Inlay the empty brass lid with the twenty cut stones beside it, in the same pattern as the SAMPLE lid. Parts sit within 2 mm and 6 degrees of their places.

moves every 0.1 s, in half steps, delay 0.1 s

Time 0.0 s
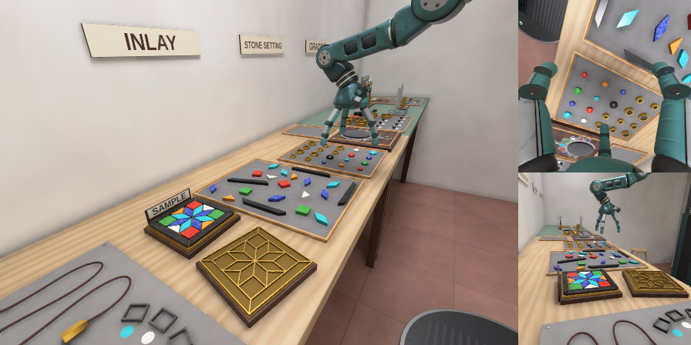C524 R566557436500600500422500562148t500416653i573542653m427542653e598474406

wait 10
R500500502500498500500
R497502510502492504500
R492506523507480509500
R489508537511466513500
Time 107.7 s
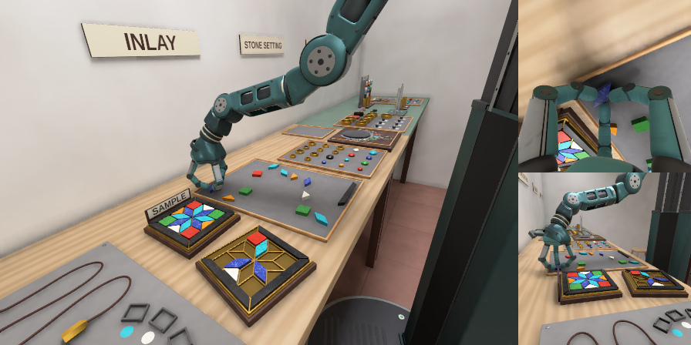C524 R462584413500600500600500502019t500479637i514508635m486508635e535501386

R505468491500494500500i496496497m504496498
R510464479500488500500i496496497m503496498
R517464466500480500500i496495496m503496497
R522466458500474498500t500508494i496495497m503496497
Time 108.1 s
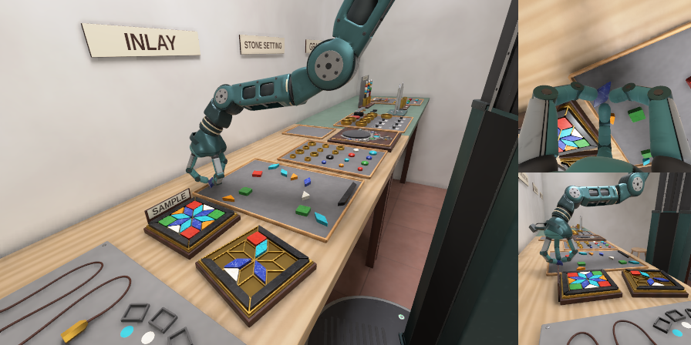C524 R463578411500600500600500506019t500479637i514508635m486508636e539503384

R526470451500470498500i496495497m503496497
R525480449500468498500i496495497m503496497
R527488449500466498500i497495497m503496497
R527496447500466496500i497495496m503495497
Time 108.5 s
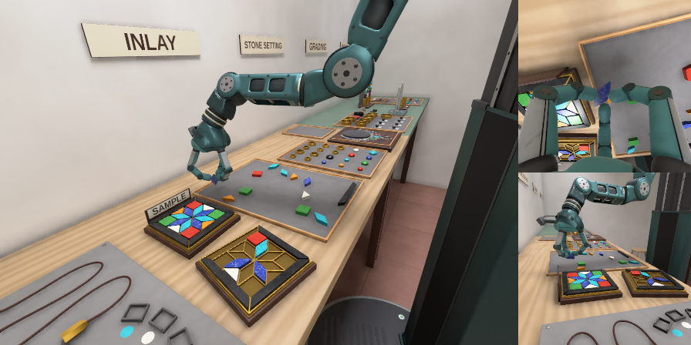C524 R468572401500600501596499526019t500479637i514508636m486508635e545507380

R527500447500466496500i497495497m502495498
R527504447500466498500i497495497m502495498
R527506447498466498500i497495497m502495498
R527508449498464498500i497494497m502495498
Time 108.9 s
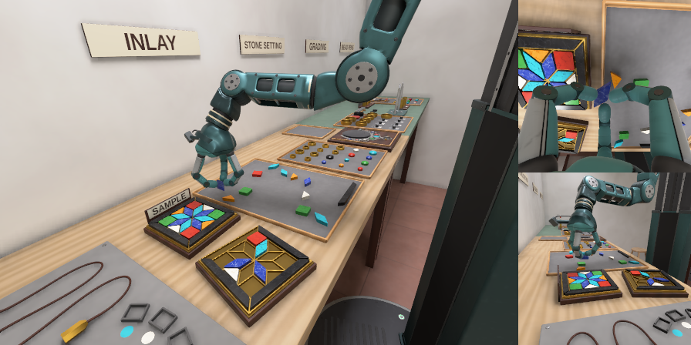C524 R474571390502600501587497549019t500479637i514508635m486508635e550509376

R527508449498464496500i497494498m502495498
R527508447498464496500i498494498m502495498
R527508447498462498500t500509494i498494498m502495498
R529508447498462498500i498494497m501495498
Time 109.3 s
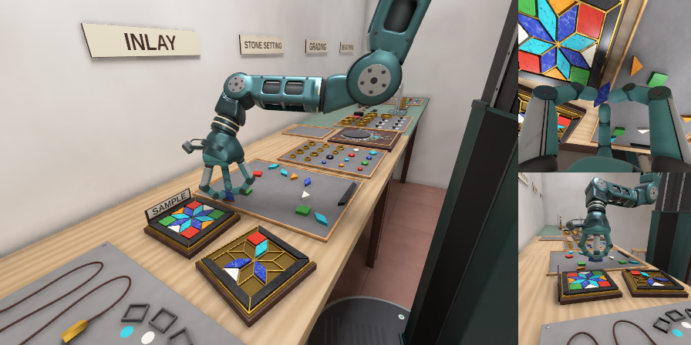C524 R480573380504600501572497570019t500479637i514508636m486508635e554510373

R527508449500462498500i498494497m501495498
R527508449498462496500i498494497m501495498
R527508449498460496500i498494497m501495498
R525508449498460496500i498494497m501495498
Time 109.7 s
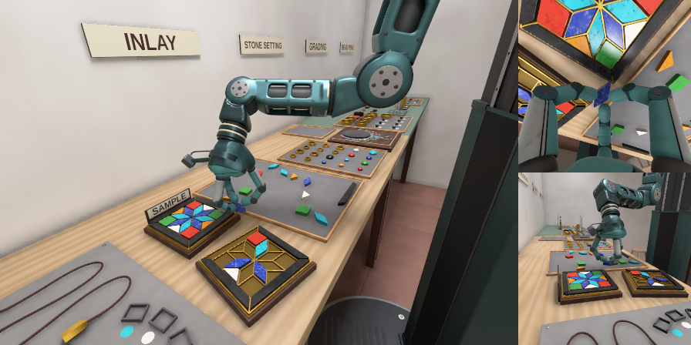C524 R486575369505600502550496587019t500479637i514508636m486508635e556510371

R525508449498462498500t500509493i498494497m501495498
R526508451498462498500i498494497m501495498
R528506451498460498500i498494497m501495498
R526506451496460496500i498494497m501495498
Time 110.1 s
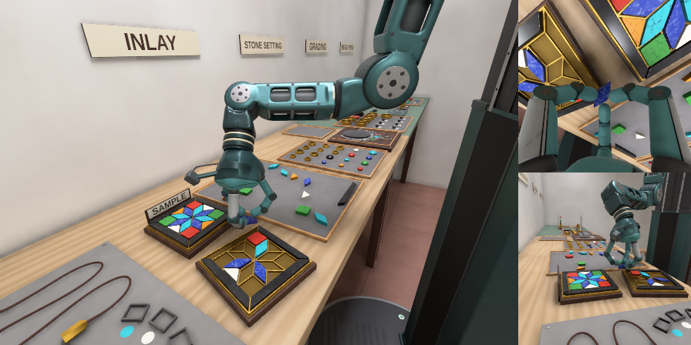C524 R491576359506600502523496597019t500479637i514508636m486508635e557510369

R526504451496462496500i498494498m501495499
R524504454498462496500i498494498m501495499
R524502454498462496500i498494497m501495498
R524502454496462498500i498494497m501495498
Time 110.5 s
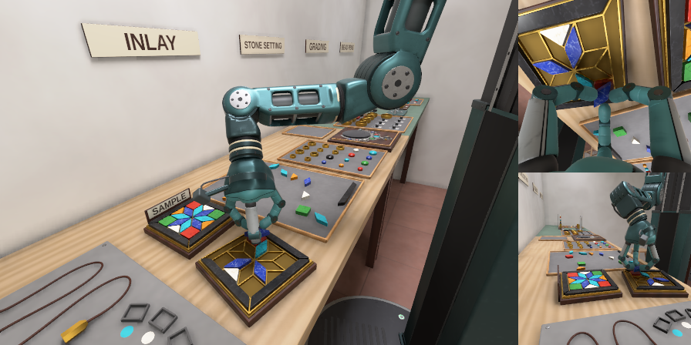C524 R497577349507600502495498600019t500479637i514508636m486508636e557510368

R522502458496464498500i498494497m501495498
R519504466498472498500i498494498m501495498
R512504477498480498500i498494498m501495498
R505504489498490498500i498494497m501495498
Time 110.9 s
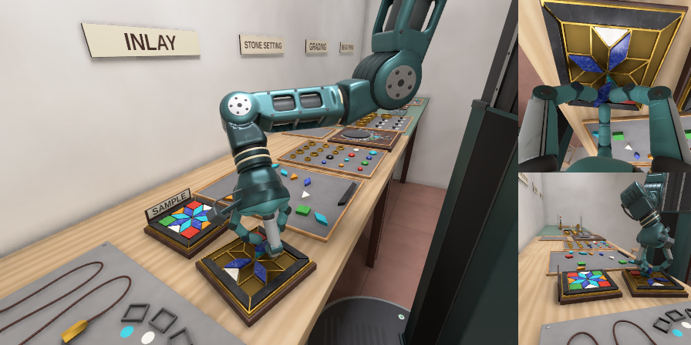C524 R501578340508600503471500596019t500479637i514508636m486508636e556510366

Ri498494497m501495498
R500500500i498494497m501495498
Ri498494497m501495498
Ri498494497m501495498
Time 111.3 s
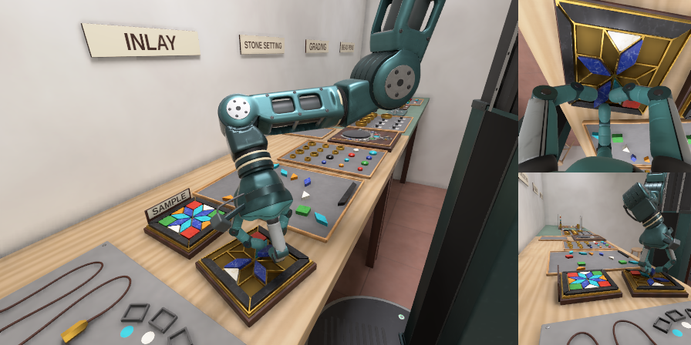C524 R502578339509600502466501594019t500479637i514508636m486508636e555510365

Ri498494497m501495498
Ri498494497m501495498
Ri498494497m501495498
Ri498494497m501495498
Ri498494497m501495498
Ri498494497m501495498
R500506502500502498500i498494497m501495498
R500512504500502496500i498494497m501495498
R498512504i498494497m501495498
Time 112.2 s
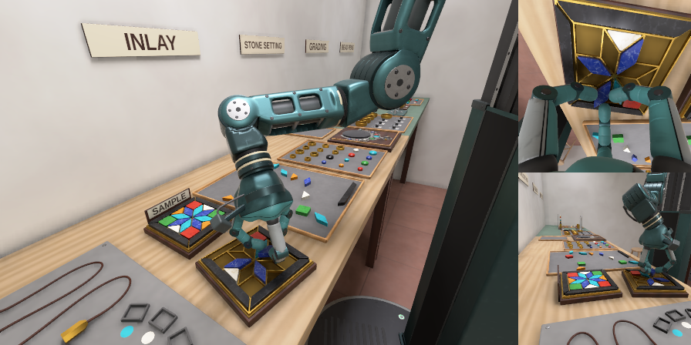C524 R502579339510600502467501594019t500479637i514508636m486508636e555510365

R498508502i498494497m501495498
R496504498i498494497m501495498
R494502499i498494497m501495498
R496500498497500506500i498494497m501495498
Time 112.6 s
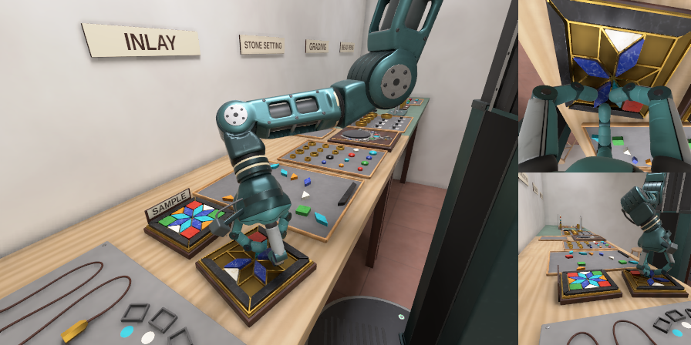C524 R501581339510599502467502595019t500479637i514508636m486508636e554510365

R500502500495500511500i498494497m501495498
R502502500495500513500i498494497m501495498
R502500500497500510500i498494497m501495498
Ri498494497m501495498
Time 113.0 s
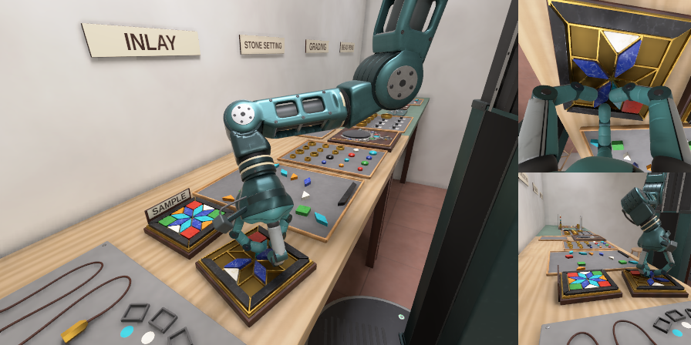C524 R501581339504600499467502595019t500479637i514508636m486508636e557510366

Ri498494497m501495498
Ri498494497m501495498
Ri498494497m501495498
Ri498494497m501495498
Ri498494497m501495498
Rt500507495i498496498m501496498
Rt500502498i499498499m500499499
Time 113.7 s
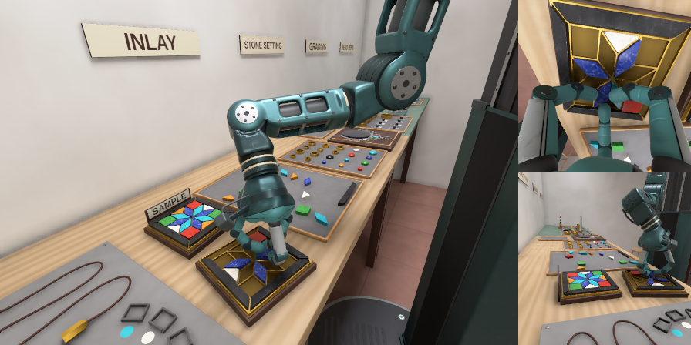C524 R501581339502600499467502594019t500479637i514508636m486508636e558511366

Rt500499500i501500500m499500500
Rt500498500i501501500m499501500
Rt500498500i502501500m498501500
Rt500496500i505503500m495503500
